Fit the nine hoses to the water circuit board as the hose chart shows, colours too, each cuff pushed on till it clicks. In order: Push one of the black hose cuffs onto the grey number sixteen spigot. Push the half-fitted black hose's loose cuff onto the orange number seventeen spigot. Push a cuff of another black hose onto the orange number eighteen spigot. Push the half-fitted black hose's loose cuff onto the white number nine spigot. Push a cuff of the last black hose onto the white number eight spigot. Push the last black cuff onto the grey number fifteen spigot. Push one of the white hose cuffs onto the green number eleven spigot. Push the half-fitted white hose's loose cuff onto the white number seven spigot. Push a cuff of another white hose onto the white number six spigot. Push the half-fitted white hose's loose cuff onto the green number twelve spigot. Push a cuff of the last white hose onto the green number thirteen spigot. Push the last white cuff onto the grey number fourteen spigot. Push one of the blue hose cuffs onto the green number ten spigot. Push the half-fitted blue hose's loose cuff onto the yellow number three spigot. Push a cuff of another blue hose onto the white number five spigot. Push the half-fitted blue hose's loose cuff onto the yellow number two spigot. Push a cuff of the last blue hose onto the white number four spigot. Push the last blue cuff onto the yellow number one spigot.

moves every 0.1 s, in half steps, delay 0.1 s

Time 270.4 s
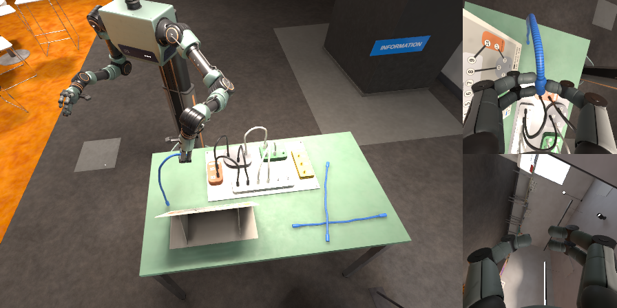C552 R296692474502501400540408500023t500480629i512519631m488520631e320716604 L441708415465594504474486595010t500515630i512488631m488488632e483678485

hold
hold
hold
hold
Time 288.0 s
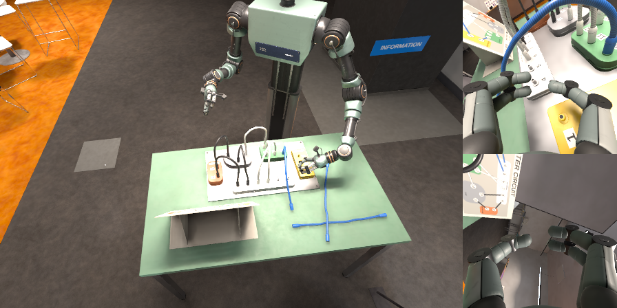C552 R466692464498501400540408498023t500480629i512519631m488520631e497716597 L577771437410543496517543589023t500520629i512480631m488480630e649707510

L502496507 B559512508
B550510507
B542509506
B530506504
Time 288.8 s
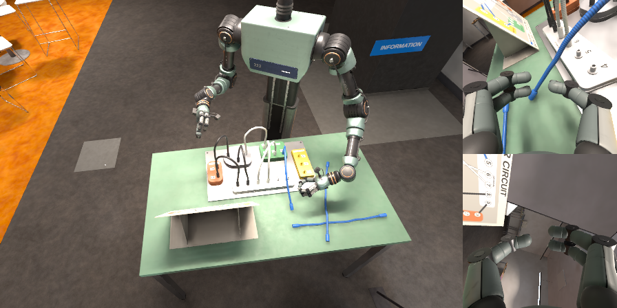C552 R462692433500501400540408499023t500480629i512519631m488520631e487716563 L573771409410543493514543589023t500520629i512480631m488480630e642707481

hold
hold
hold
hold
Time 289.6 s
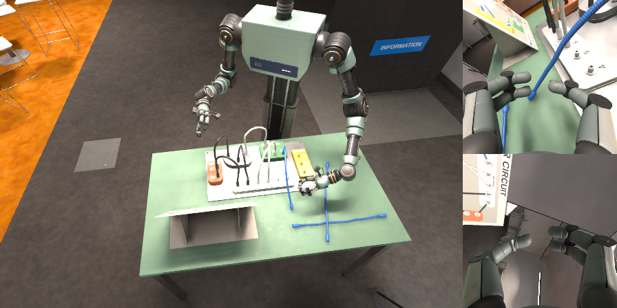C552 R462692434500501400540408499023t500480629i512519631m488520631e487716563 L573771410410543493514543589023t500520629i512480631m488480630e642707481

L494508489494512489500
L492510485491516483500i500499500
L492514485491520481500
L489514485489522476500
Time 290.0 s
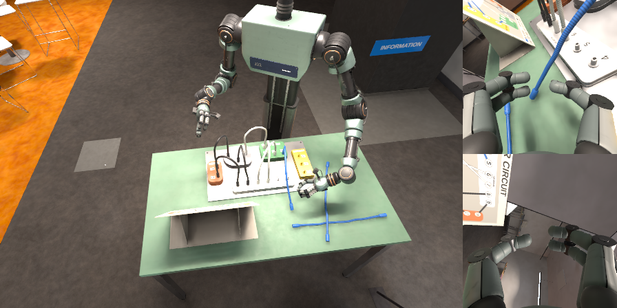C552 R462692433500501400540408499023t500480629i512519631m488520631e487716563 L572773407414550498525546585026t500522629i512479630m488479631e640708478

L488514481488526475500
L488514481486526474500
L489514479488526472500
L489514479488526472500
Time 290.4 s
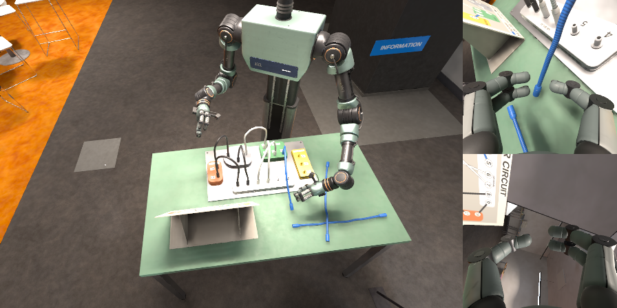C552 R462692433500501400540408499023t500480629i512519631m488520631e487716563 L570777404424565508548547575026t500522629i512479631m488478631e633709472

L488514481488526472500
L489514482488524472500
L489512482489524471500
L489508482489522474500
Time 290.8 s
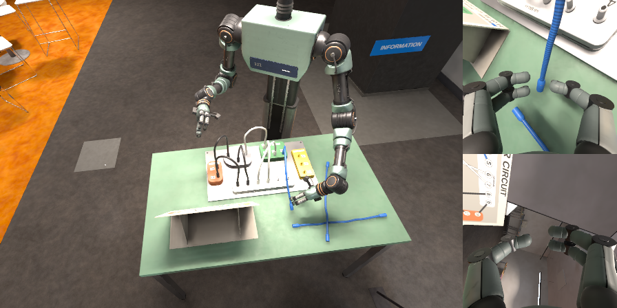C552 R462692433500501400540408499023t500480629i512519631m488520631e487716563 L568781399440579514568541560026t500522629i512479631m488478631e624710465

L489506485491520478500
L491506489492516482500
L495502493494512486500
L499500499497506492500
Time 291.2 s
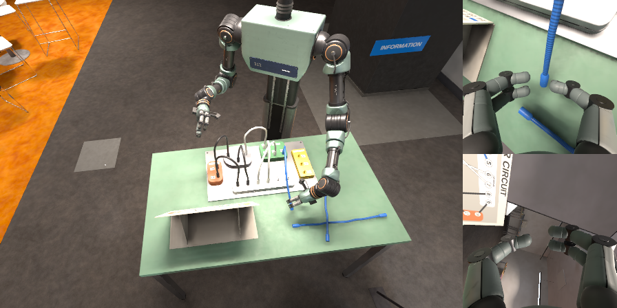C552 R461692433500501400540408499023t500480629i512519631m488520631e487716563 L566783396454588516581533548026t500522629i512479631m488478631e616710461

L500498500
hold
hold
L499512504
L496526504
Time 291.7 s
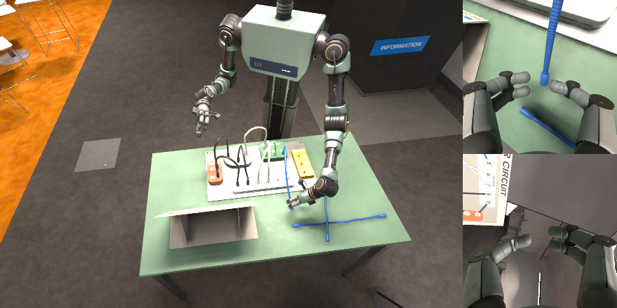C552 R462692433500501400540408499023t500480629i512519631m488520631e487716563 L566783396457589516583532547026t500522629i512479631m488478631e614711461

L495536506
L494536503
L496532502
L497524503
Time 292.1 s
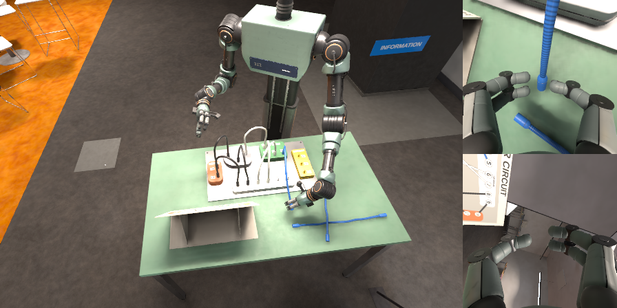C552 R461692433500501400540408499023t500480629i512519631m488520631e487716563 L565789396457589516582532547026t500522629i512479631m488478631e611710459

L497516503
L497512503
L499506501
hold
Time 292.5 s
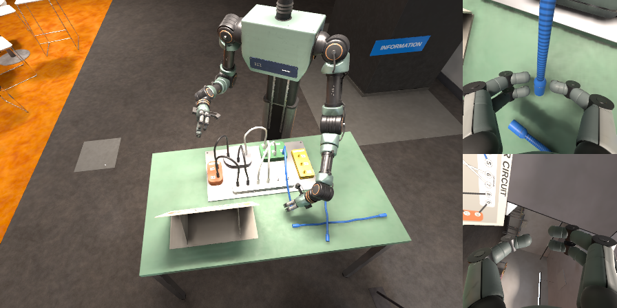C552 R462692433500501400540408499023t500480629i512519631m488520631e487716563 L565794396457589516582532547026t500522629i512479631m488478631e609710458

hold
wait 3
L503498503
hold
hold
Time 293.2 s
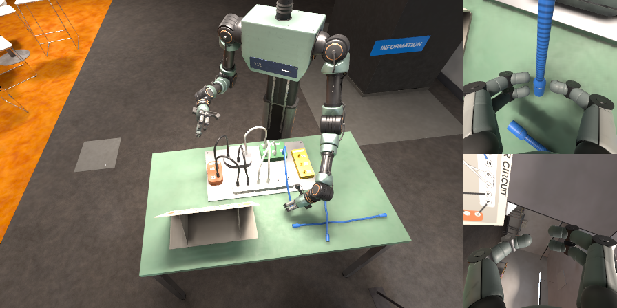C552 R462692433500501400540408499023t500480629i512519631m488520631e487716563 L565794397457589516582532547026t500522629i512479631m488478631e608710458

hold
Lt500494500i500505500m500505500
hold
Li500505500m500505500
Lt500497500i500505500m500505500
Li500505500m500505500
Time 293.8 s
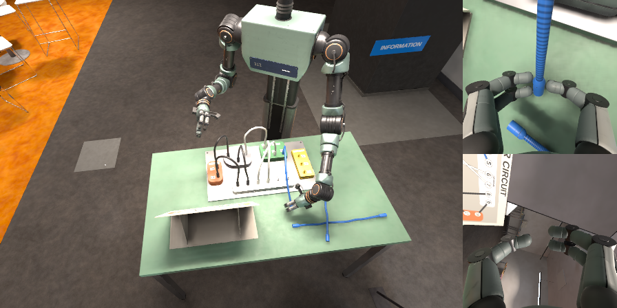C552 R462692433500501400540408499023t500480629i512519631m488520631e487716563 L565794397457589516582532547017t500517629i512483631m488483631e609710458

Lt500498500i500505500m500505500
Lt500500499i500502499m500502499
Lt500493495i500506496m500506496
Lt500488492i500510494m500510494
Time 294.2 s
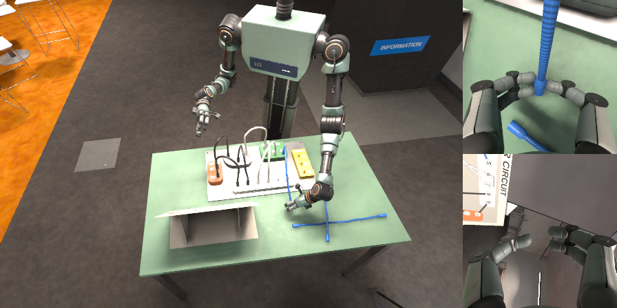C552 R462692433500501400540408499023t500480629i512519631m488520631e487716563 L565794396457589516582532547013t500517630i512487631m488486631e609710458

Lt500486491i500511493m500511494
L501492501t500486492i500512493m500512494
L501484501t500487493
L506472500
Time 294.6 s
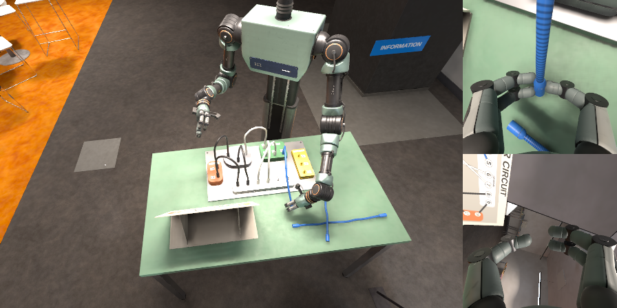C552 R462692433500501400540408499023t500480629i512519631m488520631e487716563 L565794397457589516582532547010t500514627i512487630m488487630e609710458

L507460498
L507452498
L506456500
L506466500
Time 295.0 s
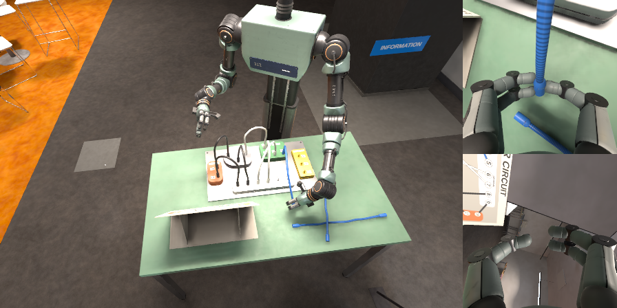C552 R462692433500501400540408499023t500480629i512519631m488520631e487716563 L566787396457589515582532547010t500514628i512487630m488487630e612711460

hold
hold
hold
hold
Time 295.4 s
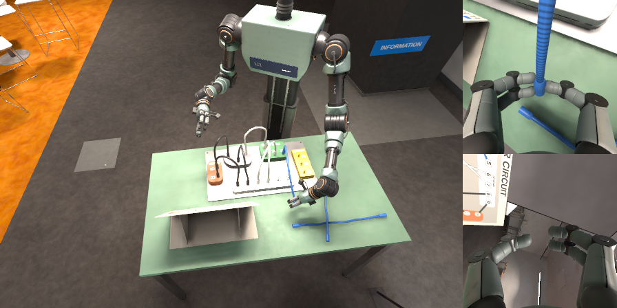C552 R462692433500501400540408499023t500480629i512519631m488520631e487716563 L567783396457589516582532547010t500514628i512487630m488487630e614711461

L504494520504494504500
L510490539510488509500
L516488556515484514500
L518486563515482516500
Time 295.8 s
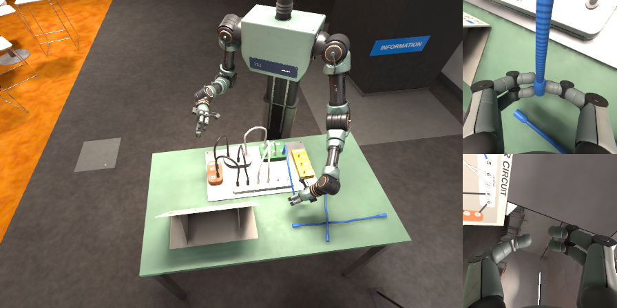C552 R461692433501501400540408499023t500480629i512519631m488520631e487716563 L568782401453586517578533553010t500514628i512487630m488487630e617711463

L520484573518480516500t500488494m500513493
L522482580521478519500
L520482584522476520500
L519482586523476519500
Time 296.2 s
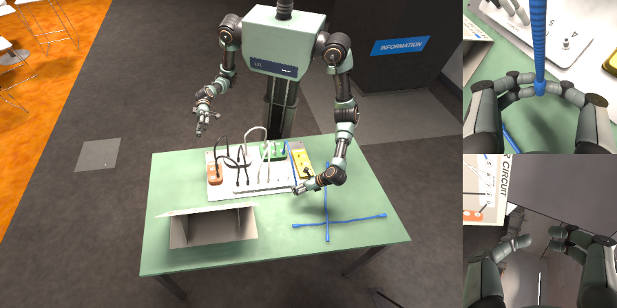C552 R462692433501501400540408499023t500480629i512519631m488520631e487716563 L572779415440578520566533568010t500514628i512487630m488487630e630711474

L519482588523476519500
L519482588523476519500
L519484588523476519500
L519484591525474517500
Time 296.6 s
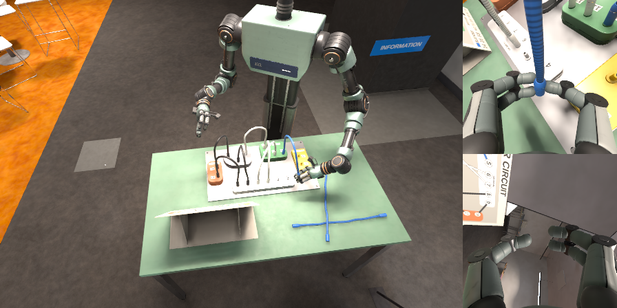C552 R462692433501501400540408499023t500480629i512519631m488520631e487716563 L575775433427566520549528583010t500514628i512487630m488487630e644706487

L519486591523474516500
L521488593522474515500
L521488593520474513500
L521488593522474512500
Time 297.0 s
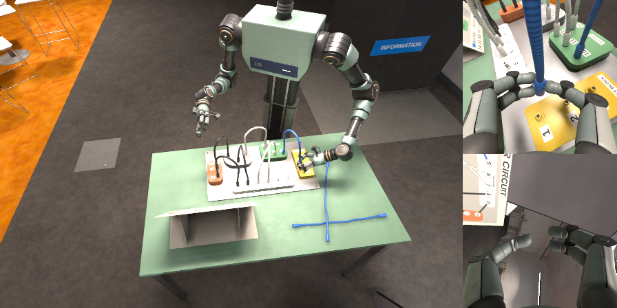C552 R462692433501501400540408499023t500480629i512519631m488520631e487716563 L579772451418555515530518594010t500514628i512487630m488487630e656698500

L519488586520474511500
L514488573519478509500
L512490558514482508500
L507492539510488507500
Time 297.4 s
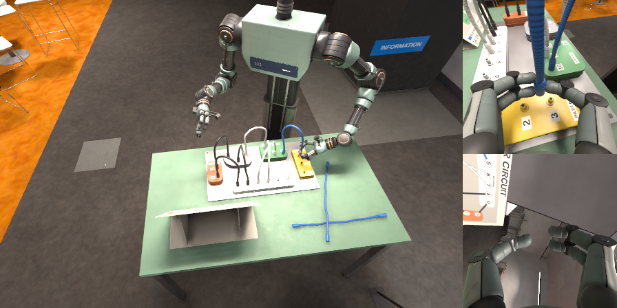C552 R462692434501501400540408499023t500480629i512519631m488520631e487716563 L583770467412547508512506599010t500514628i512487630m488487630e663688511

L504496522
L500498508501498501500i500513493m500513491
hold
L500498500
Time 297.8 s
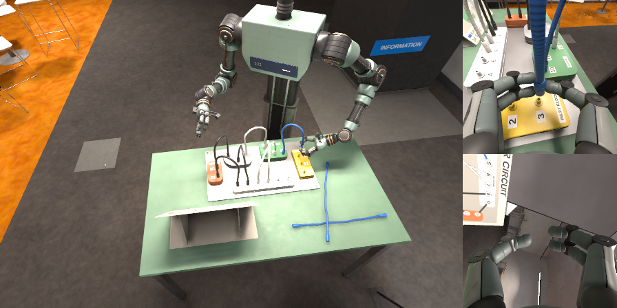C552 R462692434500501400540408499023t500480629i512519631m488520631e487716563 L584769471411545505508503600010t500514628i512487630m488487630e664685515

L500500500
L499514501
L499530501
L497536500
L499530501500500497500
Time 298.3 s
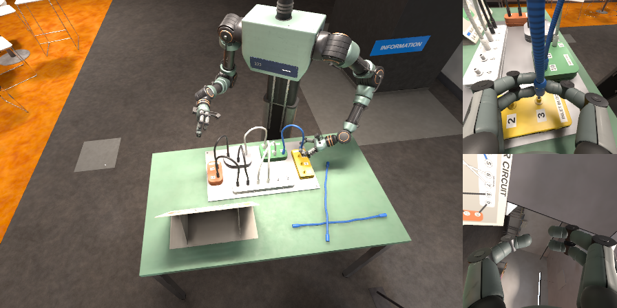C552 R462692434500501400540408499023t500480629i512519631m488520631e487716563 L584772471411545506508503600010t500514628i512488630m488487630e661688516

L499524501
L500518500
L500514500
L500512503
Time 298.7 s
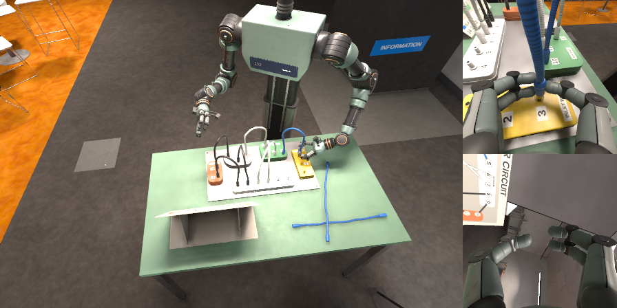C552 R462692434500501400540408499023t500480629i512519631m488520631e487716563 L584778471411546505508503600010t500514628i512488630m488487630e657692516

L499512501
L499514501
L500520503
L500522503
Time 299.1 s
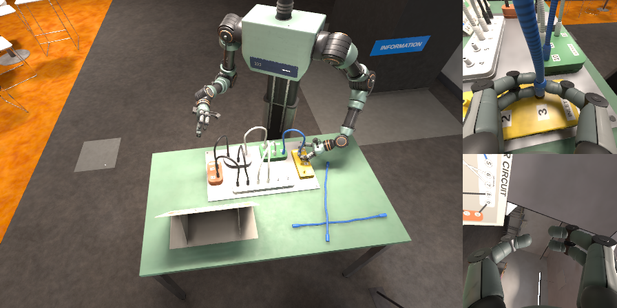C552 R462692434500501400540408499023t500480629i512519631m488520631e487716563 L583780471411546505508503600010t500514628i512488630m488487630e655694516

L502524504
L503524503t500488495
L503520503
Lt500487493m500512494
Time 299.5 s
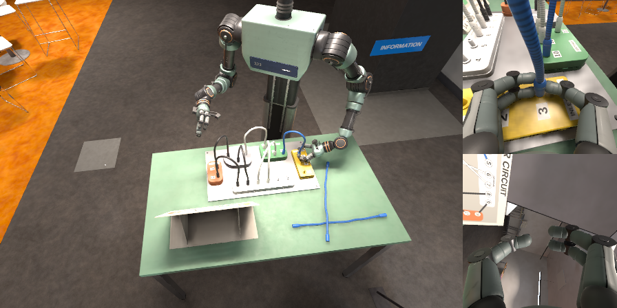C552 R462692434500501400540408499023t500480629i512519631m488520631e487716563 L583783471411545506508503600010t500514627i512488630m488487629e653696516

L503510503
L503502503
L503498503
L501494501
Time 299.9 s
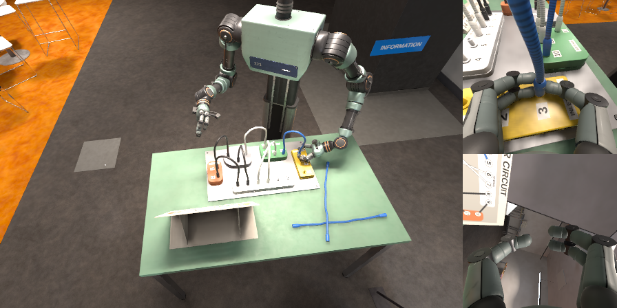C552 R461692434500501400540408499023t500480629i512519631m488520631e487716563 L583783471412546505508503600010t500514627i512488630m488487630e653696516

hold
hold
hold
Lt500493497i500507497m500507497
Lt500501500i500501500m500501500
